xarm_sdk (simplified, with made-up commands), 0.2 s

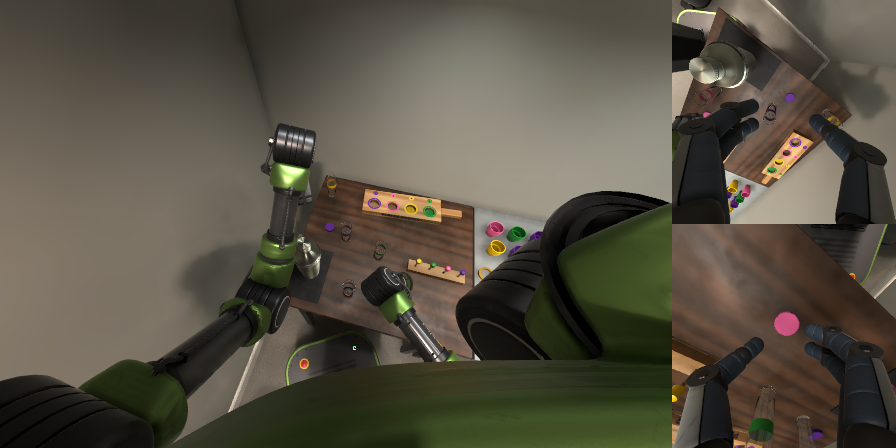R 243 -241 66, 0 -1 -100, -16 99 -1, 45, tips 0 -31 145, 12 30 147, -12 31 147. L 545 -40 322, 0 0 -100, 100 0 0, 56, tips 0 37 146, 12 -35 146, -12 -35 146. Base. Head -15 60. Camera 96 -20 885, 48 -13 -87, -27 -96 0
right.set_servo_cartesian([242.8, -240.8, 66.4, -179.5, 0.0, -170.9])
right.set_gripper_position(302)
right.move_thumb(0.0, -31.4, 145.4)
right.move_index(11.5, 30.5, 146.5)
right.move_middle(-11.5, 30.5, 146.8)
left.set_servo_cartesian([544.7, -40.3, 321.5, 179.8, 0.0, 90.0])
left.set_gripper_position(376)
left.move_thumb(0.0, 37.4, 145.6)
left.move_index(11.5, -35.5, 146.5)
left.move_middle(-11.5, -35.5, 146.5)
base.move(0.0, 0.0, 0.0)
head.move(-15.4, 60.0)

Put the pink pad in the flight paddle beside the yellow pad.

right.set_servo_cartesian([242.0, -239.5, 65.0, -179.7, 0.0, -170.9])
right.set_gripper_position(300)
right.move_thumb(0.0, -31.5, 145.3)
right.move_index(11.5, 30.6, 146.5)
right.move_middle(-11.5, 30.7, 146.8)
left.set_servo_cartesian([544.3, -39.8, 321.8, 179.8, 0.1, 90.0])
left.set_gripper_position(377)
left.move_thumb(0.0, 37.4, 144.9)
left.move_index(11.5, -36.4, 146.4)
left.move_middle(-11.5, -36.4, 146.4)
base.move(0.1, 0.1, 0.0)
